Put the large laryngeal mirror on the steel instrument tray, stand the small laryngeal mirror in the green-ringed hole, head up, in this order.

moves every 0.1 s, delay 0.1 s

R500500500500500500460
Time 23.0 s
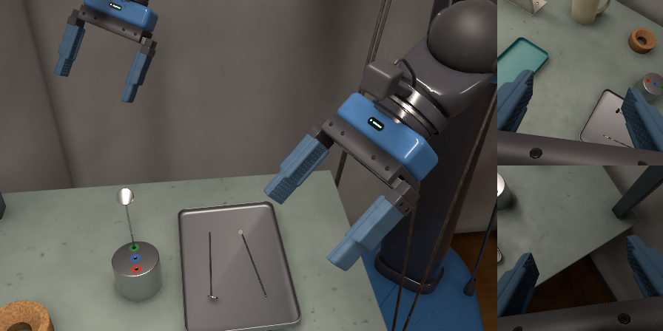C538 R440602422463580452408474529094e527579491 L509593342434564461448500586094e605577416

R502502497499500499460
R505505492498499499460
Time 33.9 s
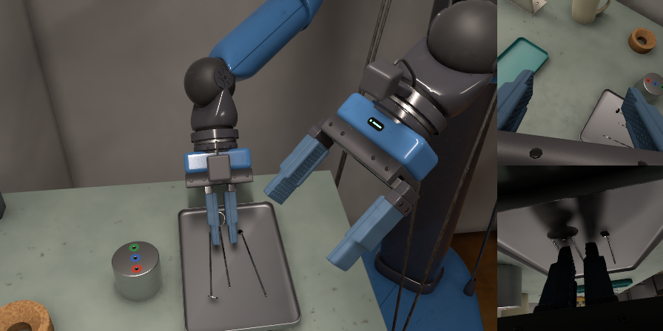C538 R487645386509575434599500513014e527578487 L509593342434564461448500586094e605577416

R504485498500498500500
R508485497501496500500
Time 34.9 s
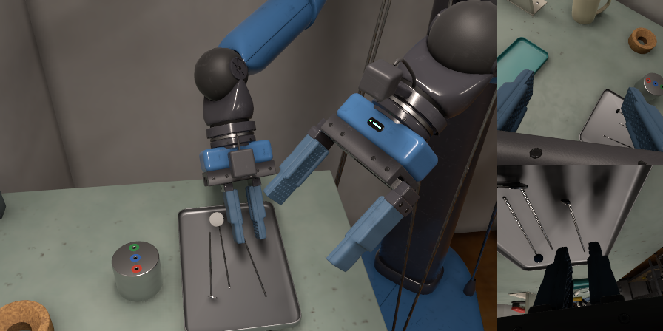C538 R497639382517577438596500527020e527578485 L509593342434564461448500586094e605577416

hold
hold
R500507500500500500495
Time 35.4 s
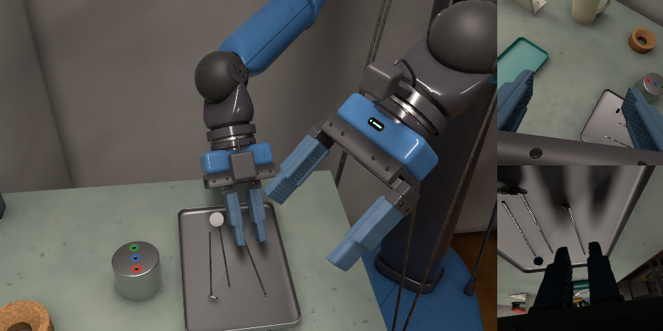C538 R497641382517577438596500527020e527578485 L509593342434564461448500586094e605577416

R500510500
R500508500
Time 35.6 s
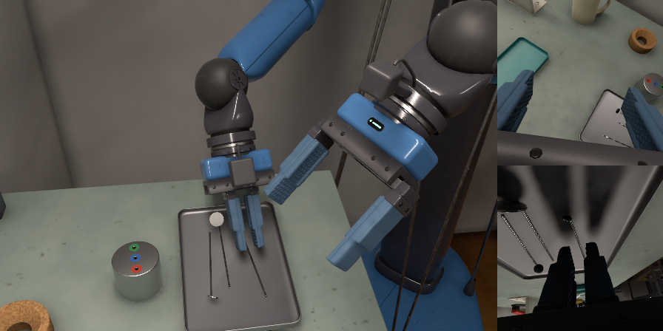C538 R497644382517576438596500527015e527578485 L509593342434564461448500586094e605577416

R500507501
hold
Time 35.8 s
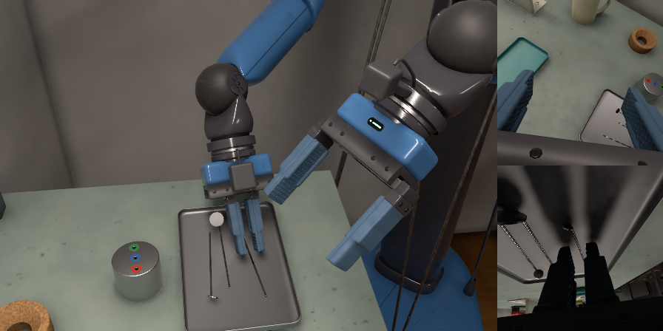C538 R497645382517576438596500527015e527578484 L509593342434564461448500586094e605577416

hold
hold
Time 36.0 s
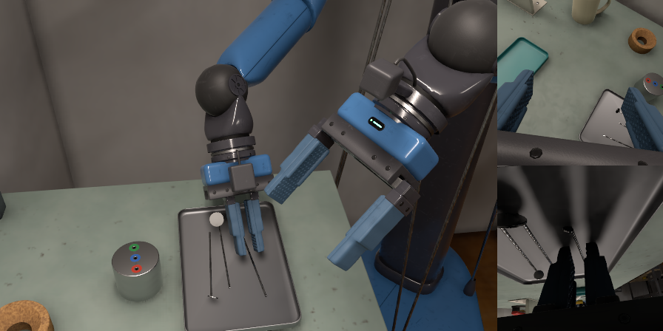C538 R497646382517576437596500527015e527578484 L509593342434564461448500586094e605577416

hold
R501502500501500500485
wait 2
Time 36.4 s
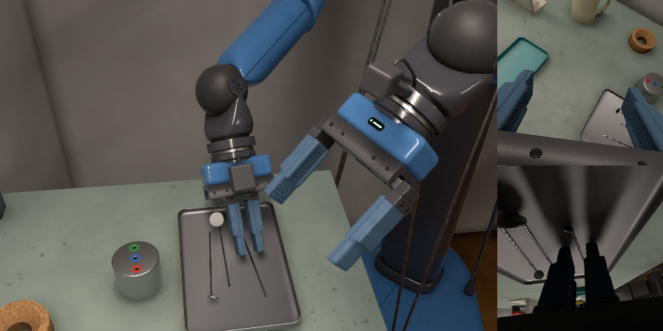C538 R497646382517576438596500527015e527578484 L509593342434564461448500586094e605577416

hold
R500502501
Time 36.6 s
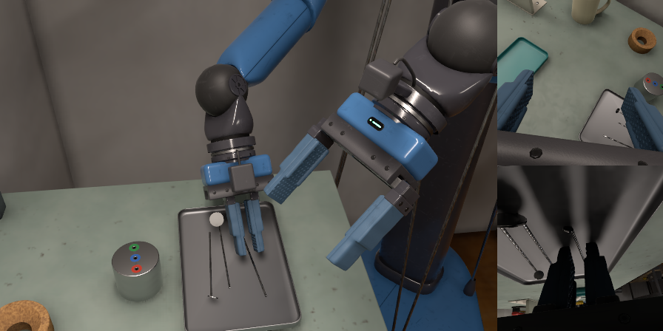C538 R497646382517576438596500527015e527578484 L509593342434564461448500586094e605577416

R500502500
R500498500
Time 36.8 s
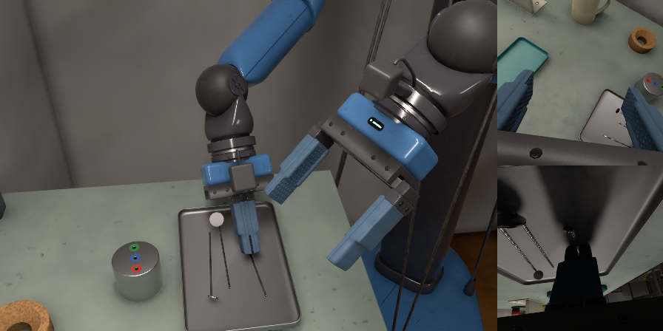C538 R497646382517576438596500527001e527578484 L509593342434564461448500586094e605577416

R500491500
R500483500
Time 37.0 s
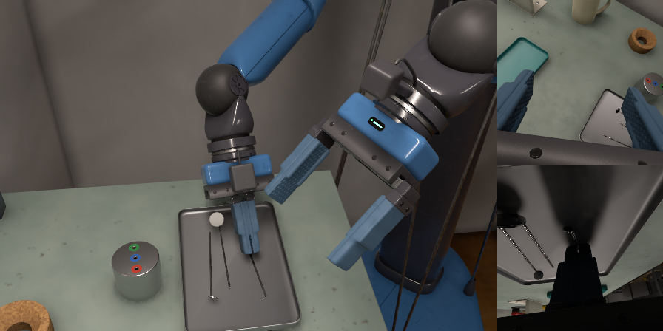C538 R497645382517577438596500527001e527578484 L509593342434564461448500586094e605577416

R500481500
R500486500
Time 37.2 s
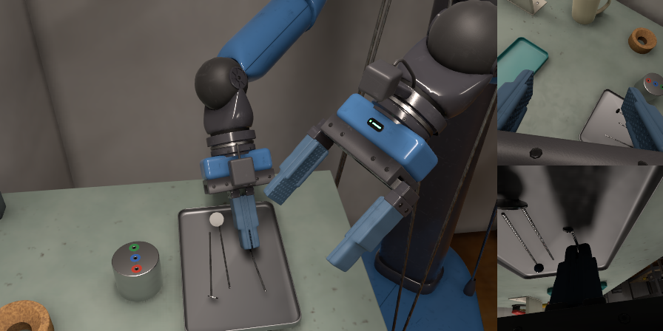C538 R497642382517577438596500527001e527578485 L509593342434564461448500586094e605577416

R500493500
hold
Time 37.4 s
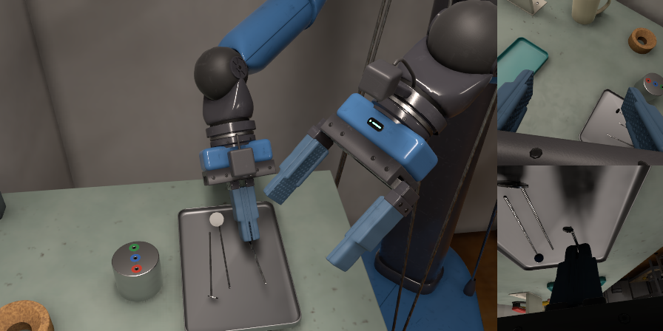C538 R497638382517577438596500527001e528578486 L509593342434564461448500586094e605577416

hold
R500500500
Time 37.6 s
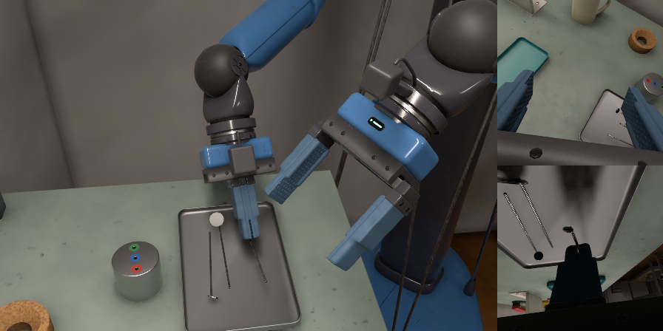C538 R497638382517577438596500527001e528578486 L509593342434564461448500586094e605577416

R499497500499499501500
R498492500499497503500
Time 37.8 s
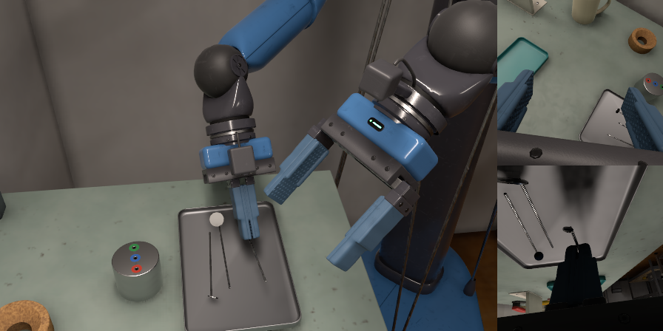C538 R497638382517577438596500527001e528578486 L509593342434564461448500586094e605577416

R495489500499495507500
R491488500498493511500
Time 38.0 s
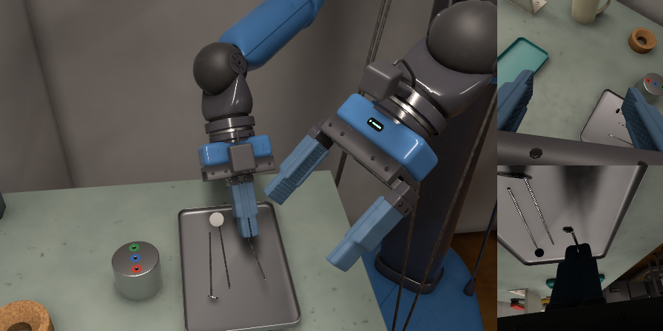C538 R496636382517577438596502529001e528578486 L509593342434564461448500586094e605577416

R489489500498491514500
R489490499498490515500
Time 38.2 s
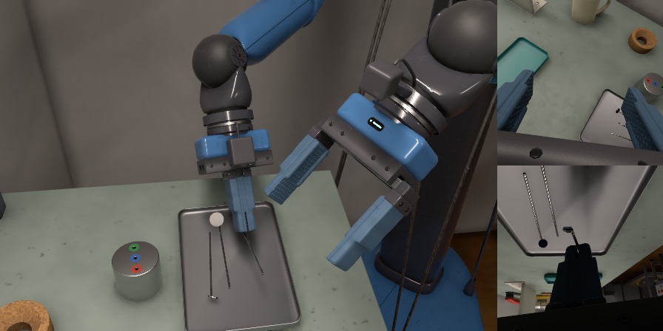C538 R494634382514577438594511534001e528578486 L509593342434564461448500586094e605577416

R488491499498490515500
R487491500498490515500
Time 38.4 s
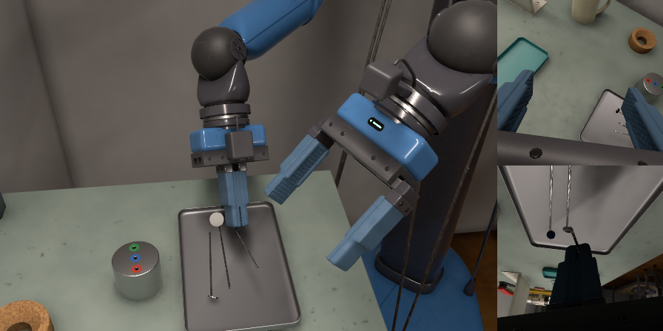C538 R492632382510577437589522541001e528578486 L509593342434564461448500586094e605577416

R487491500498490515500
R486491500499490515500
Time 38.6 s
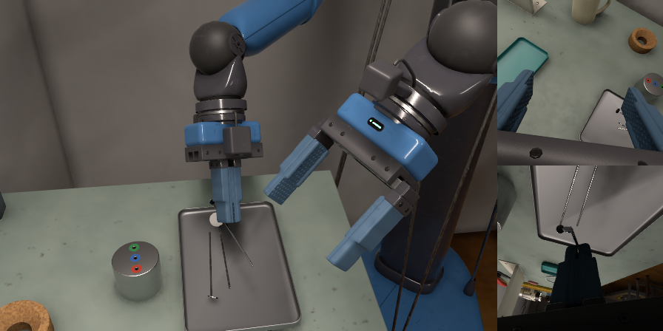C538 R490630382506577437584530545001e528578487 L509593342434564461448500586094e605577416

R485491500500490515500
R485491500500490515500
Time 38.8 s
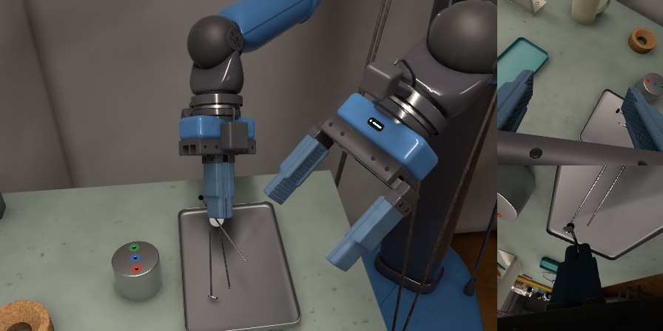C538 R486628382502577436574542553001e528578487 L509593342434564461448500586094e605577416

R485490499500490515500
R485490499500490515500
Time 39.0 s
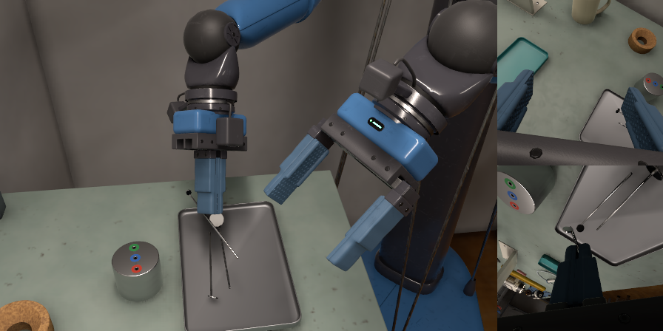C538 R482626382498577437564550559001e527578486 L509593342434564461448500586094e605577416

R485491500501490515500
R486491500501491515500
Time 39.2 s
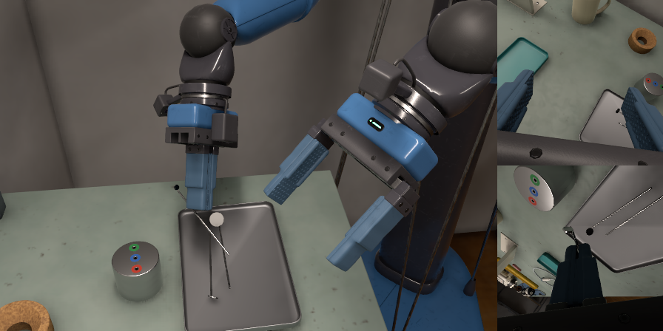C538 R479623382494577436553557563001e527578486 L509593342434564461448500586094e605577416

R486491499501491515500
R486492499502490515500
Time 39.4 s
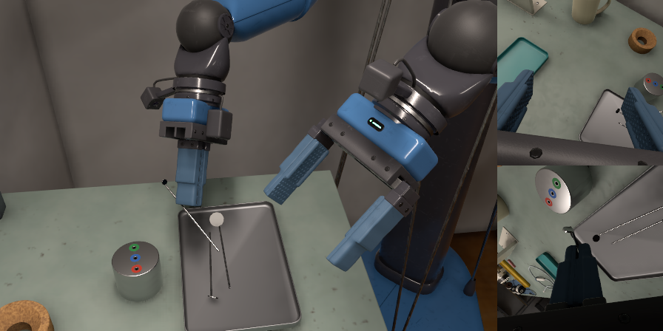C538 R476621382489576436541562567001e527578485 L509593342434564461448500586094e605577416

R486492499503490515500
R487492500503491515500
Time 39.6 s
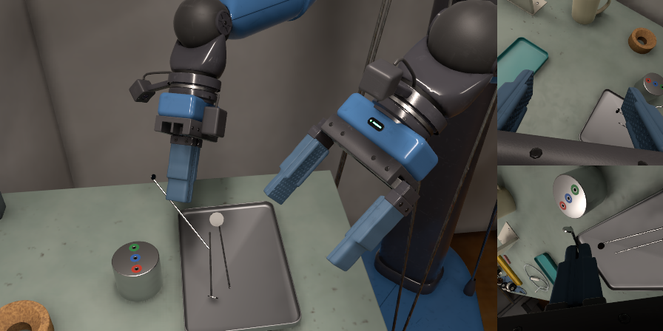C538 R472620381485576436528565571001e526578485 L509593342434564461448500586094e605577416

R487492500502491515500
R488492499503490515500
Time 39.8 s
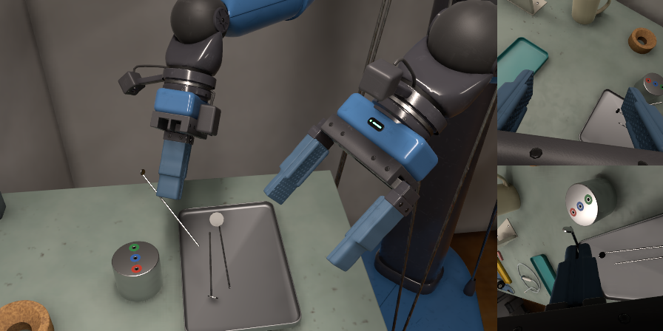C538 R469618381481575437515565574001e526578484 L509593342434564461448500586094e605577416

R489492499504490515500
R489493498504491515500
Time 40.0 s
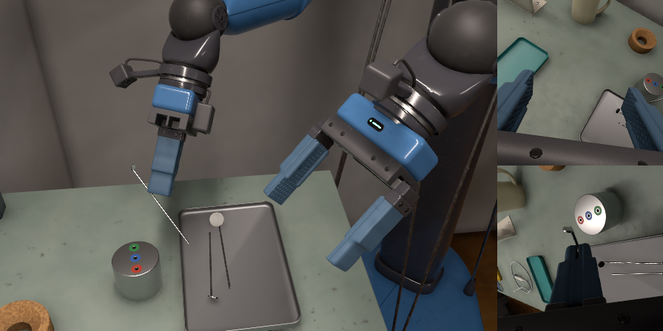C538 R467616381478574437501565576001e525578484 L509593342434564461448500586094e605577416

R490495498504491515500
R491495499504491514500
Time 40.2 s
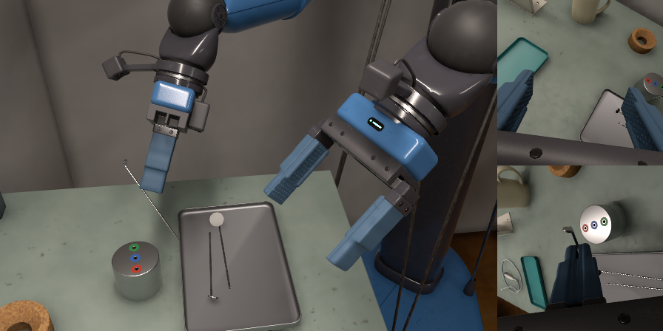C538 R464615381473574438488562578001e525578483 L509593342434564461448500586094e605577416

R492495499505491514500
R493496498505491515500
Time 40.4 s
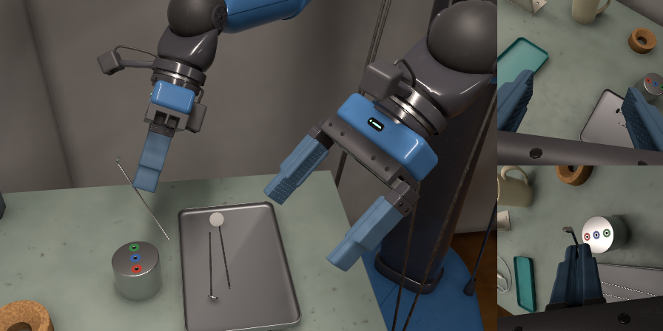C538 R462614380470573438476557579001e525578483 L509593342434564461448500586094e605577416

R494497498505491515500
R495497498506491514500
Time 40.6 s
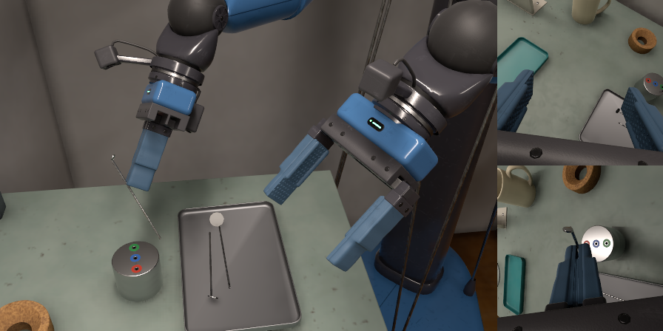C538 R460613380466571439464550579001e525578482 L509593342434564461448500586094e605577416

R496497497506492514500
R498498497506492515500
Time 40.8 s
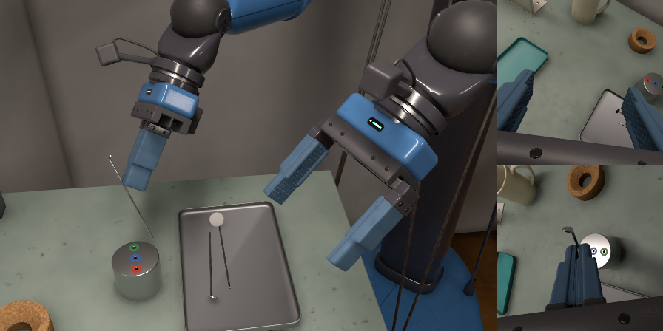C538 R459612380462570439453542578001e525578482 L509593342434564461448500586094e605577416

R499500497507491515500
R500500497508491514500
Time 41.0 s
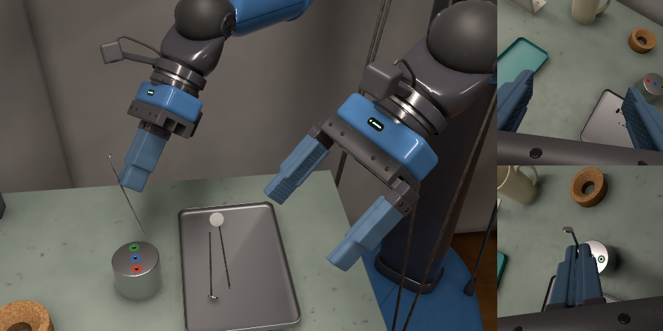C538 R459612379458568440444532576001e525578482 L509593342434564461448500586094e605577416

R500501497508492514500
R501503497507492514500
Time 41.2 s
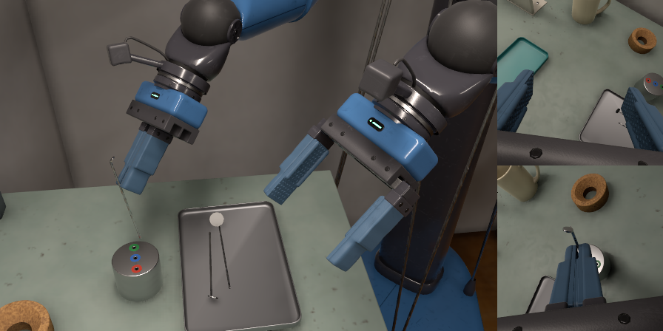C538 R458612378455567441436521574001e525577481 L509593342434564461448500586094e605577416

R502504497506493512500
R502507498505496508500
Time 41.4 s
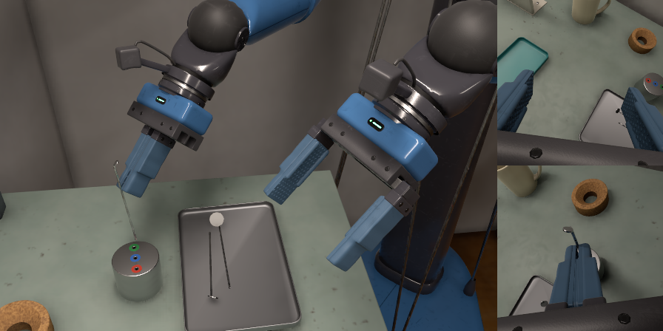C538 R459613377451565442430509570001e526578481 L509593342434564461448500586094e605577416

R501506499503498504500
hold
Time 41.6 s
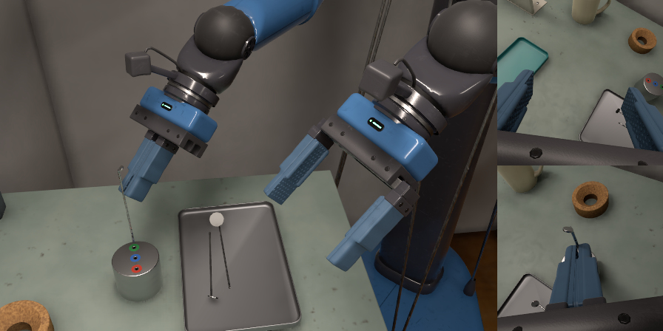C538 R459614377449565443427502568001e526578481 L509593342434564461448500586094e605577416

R500500500
hold
